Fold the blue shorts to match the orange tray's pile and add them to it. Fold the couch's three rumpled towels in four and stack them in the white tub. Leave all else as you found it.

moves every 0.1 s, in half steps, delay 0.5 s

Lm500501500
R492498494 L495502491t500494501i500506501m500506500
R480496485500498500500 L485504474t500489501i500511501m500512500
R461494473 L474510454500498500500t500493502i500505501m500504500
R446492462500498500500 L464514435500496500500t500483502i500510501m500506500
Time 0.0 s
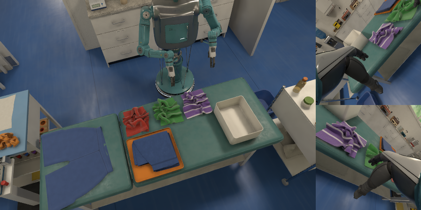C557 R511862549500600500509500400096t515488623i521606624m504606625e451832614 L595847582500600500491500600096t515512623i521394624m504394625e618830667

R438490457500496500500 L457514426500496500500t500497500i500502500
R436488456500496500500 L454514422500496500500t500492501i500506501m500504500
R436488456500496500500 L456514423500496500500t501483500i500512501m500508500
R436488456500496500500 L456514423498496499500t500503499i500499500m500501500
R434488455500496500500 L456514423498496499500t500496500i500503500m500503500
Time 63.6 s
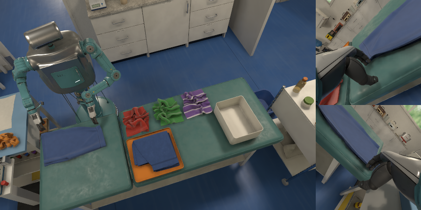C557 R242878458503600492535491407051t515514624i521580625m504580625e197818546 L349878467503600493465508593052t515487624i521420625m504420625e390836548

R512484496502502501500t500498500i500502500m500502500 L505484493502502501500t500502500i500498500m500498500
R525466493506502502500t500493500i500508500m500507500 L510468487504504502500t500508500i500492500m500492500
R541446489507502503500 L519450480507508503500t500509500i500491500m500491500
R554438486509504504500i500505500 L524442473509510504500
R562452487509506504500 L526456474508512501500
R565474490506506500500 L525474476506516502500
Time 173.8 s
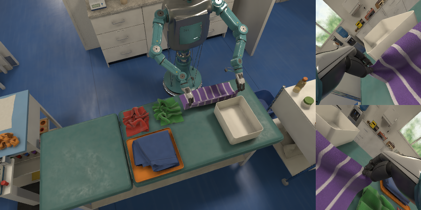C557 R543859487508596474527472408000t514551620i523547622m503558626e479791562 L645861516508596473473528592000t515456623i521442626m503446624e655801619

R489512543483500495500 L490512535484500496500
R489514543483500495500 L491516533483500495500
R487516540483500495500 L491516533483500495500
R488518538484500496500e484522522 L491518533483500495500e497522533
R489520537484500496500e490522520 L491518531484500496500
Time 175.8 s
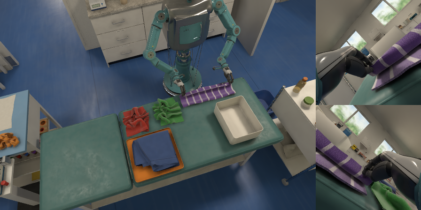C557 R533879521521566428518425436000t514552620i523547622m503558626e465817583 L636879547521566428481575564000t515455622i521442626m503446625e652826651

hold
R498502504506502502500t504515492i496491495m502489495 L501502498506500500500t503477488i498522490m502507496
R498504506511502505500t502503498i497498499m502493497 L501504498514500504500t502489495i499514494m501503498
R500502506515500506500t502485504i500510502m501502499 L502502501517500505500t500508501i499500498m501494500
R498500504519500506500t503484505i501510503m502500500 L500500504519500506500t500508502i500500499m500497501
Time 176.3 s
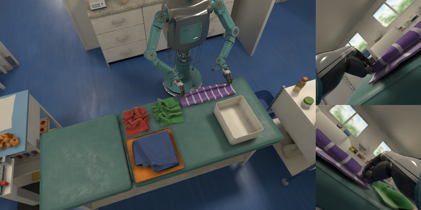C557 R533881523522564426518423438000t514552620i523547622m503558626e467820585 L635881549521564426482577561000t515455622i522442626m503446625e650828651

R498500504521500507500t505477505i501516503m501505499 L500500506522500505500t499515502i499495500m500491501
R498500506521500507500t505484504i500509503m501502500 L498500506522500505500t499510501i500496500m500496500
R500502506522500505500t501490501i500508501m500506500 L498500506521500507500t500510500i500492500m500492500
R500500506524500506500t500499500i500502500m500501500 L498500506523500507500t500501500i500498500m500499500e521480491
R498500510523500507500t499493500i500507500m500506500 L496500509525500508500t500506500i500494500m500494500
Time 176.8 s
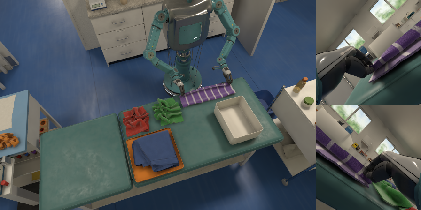C557 R533882524519572434520431430000t511546621i521551623m504559625e464818584 L635882550519573434480569570004t515461623i521442625m504442625e652826652

R495500513525500508500t499496500i500502500m500501500 L495500511525500508500i500498500m500497500
R496500514526498506500t499492500i500506500m500506500e489476485 L494502515523500507500t500511500i500492500m500492500
R496500516524500506500t500499500i500501500m500501500e492476484 L496502516524500506500t500507500i500498500m500498500
R495502517521500507500t500495500i500507500m500506500 L495502517524500506500t500508500i500494500m500494500
R495502517521500507500t500499500i500502500m500502500 L495500517521500507500t500504500i500497500m500498500
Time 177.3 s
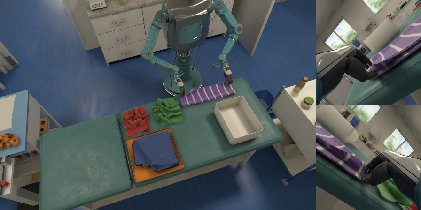C557 R532883526514585449523448418020t516529625i521564626m504565625e460813582 L635883552515586450476552582021t515471624i521435625m504435625e657822651

R495502517521500507500t500494500i500507500m500507500 L494500519519500506500t500505500i500495500m500495500
R495500517519500506500t500499500i500501500m500501500 L495500517519500506500t500502500
R494500519517500505500t500494500i500505500m500505500 L496500520519500506500t500502500i500497500m500496500
R494498519516500504500 L494498519517500505500m500498500
R493498521514500504500 L493498521514500504500
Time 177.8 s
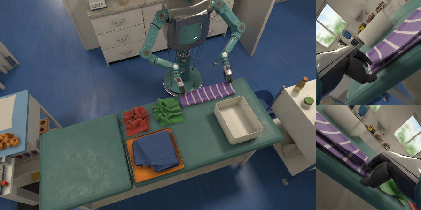C557 R531883531509594467526465410033t515523625i521571626m504571626e458808579 L633883556510594467474534590037t515480624i521428625m504428625e661818650

R493498521512500503500 L493498521512500503500
R493494521509500504500 L495494522507500503500
R493488521506500502500 L493488521506500502500
R496478520504500502500 L494478519
R496466516e488480497 L496466516e514480504
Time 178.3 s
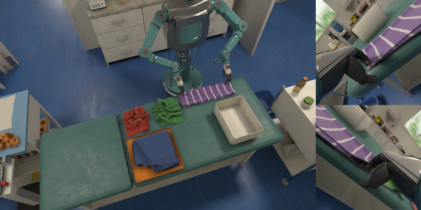C557 R529883537505598483527483405045t515517625i521577626m504577626e456804577 L631883563505599484473517595046t515484624i521423625m504423625e664814649

R498454510e485474494 L498454510
R497450507e484474496 L498450506
R498466504 L498468504
L500488500
L500500500
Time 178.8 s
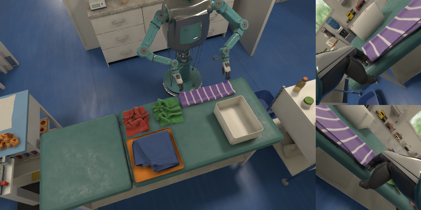C557 R527880542503599488527488405046t515516625i521577626m504577626e454803578 L630880568504599488473512595046t515484624i521423625m504423625e666812650

hold
hold
R491490505 L497488492502506501500t500502500i500498500m500498500
R483478510 L492474482504514502500
R472464514503500499500 L486458470506524500500
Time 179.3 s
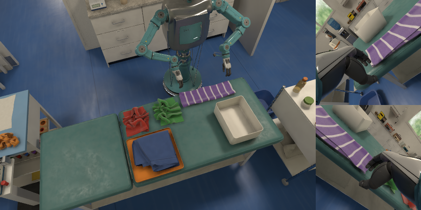C557 R527872543503599488527488405046t515516625i521577626m504577626e451798577 L629872569504599489472512595046t515484624i521423625m504423625e669808651

R464458518 L480452465508532501500
R462458514 L473460465507534503500
R463464511502500501500 L468474467506534502500
R465470505 L463486469504534500500
R465474501 L458494471503534499500
R465474501 L451500473503534499500
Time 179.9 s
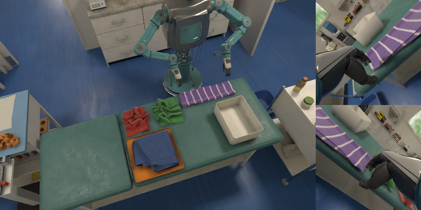C557 R523866546503599489527489404046t515516625i521577626m504577626e445793580 L627865565502600491485509598049t515485624i521421625m504421625e671803646

R466476499 L444500474502536501500e481492453
R466478499 L435500473502536501500e478490449
R468480499 L431500473502534501500
R468480499 L424502475500534500500
R468482499 L419502475501534498500
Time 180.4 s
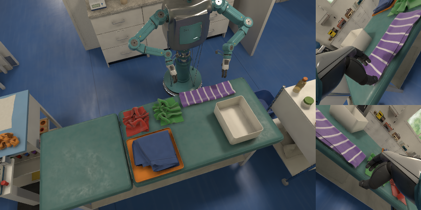C557 R513858548503599490527489404046t515516625i521577626m504577626e435786586 L617861557500600496516504599049t515486624i521421625m504421625e668801636

R466484499 L413502474503536499500
R468486498 L408502477502536501500
R468488498 L401504478500534500500
R470490498 L398506479501534498500e427496441
R473494497 L403504483503530499500e428494448
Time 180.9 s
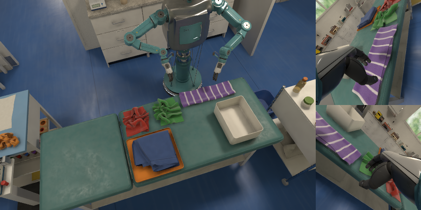C557 R504852548503599490527490404046t515516625i521577626m504577626e429779593 L599861550499600497547503588049t515486624i521421625m504421625e660800622

R477496497 L417504487502526501500e435498460
R483498499 L435504490500520500500e446500473
R489498500 L453502493500514500500
R494500500 L473502497
hold
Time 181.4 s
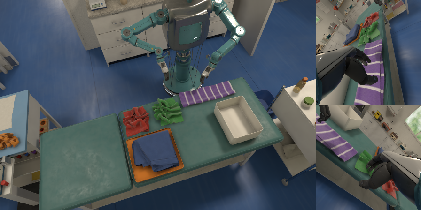C557 R496849547503599490527490404046t515516625i521577626m504577626e424775600 L574862544500600500572500569049t515486624i521421625m504421625e642799607

hold
hold
hold
B503501496
B511504484
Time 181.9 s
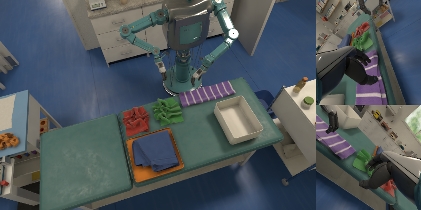C557 R493848547503599490527490404046t515516625i521577626m504577626e423773602 L561863543500600501581500559049t515486624i521421625m504421625e633799603

B522508467
L502502496 B533511452
B540512441
B544513436
B544513436
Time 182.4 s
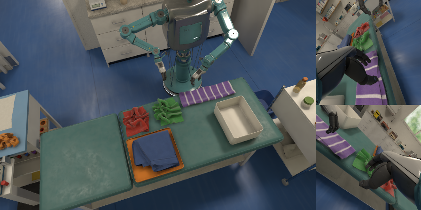C557 R492848547503599490526489404046t515516625i521577626m504577626e423773602 L560863542500600500581500559049t515486624i521421625m504421625e633799602

B540512441
B533510451
B523508465
B511504482
hold
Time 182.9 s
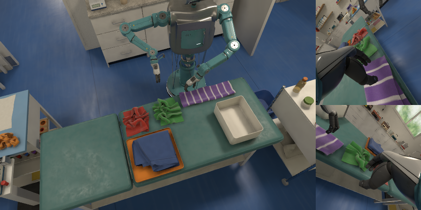C557 R478848541500599490504489401046t515516625i521577626m504577626e423773612 L543863521500600500592500539049t515486624i521421625m504421625e627799563

hold
hold
hold
hold
hold
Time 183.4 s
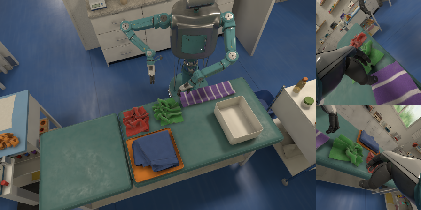C557 R471848540499599490493490401046t515516625i521577626m504577626e424773616 L533863512500600501596500528049t515486624i521421625m504421625e621799544

L496510505501500498500t501501500i500498500m500499500
L492522508
L489536511500500496500
L488546512500502494500
L492552510500502494500
L497552503
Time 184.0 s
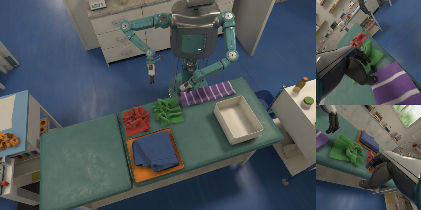C557 R471848540499599490493490401046t515516625i521577626m504577626e424773616 L533863513500600500596500528049t515486624i521421625m504421625e621800545

L500546500
L500540500500500500500
L500532500
L500522500
L500512500
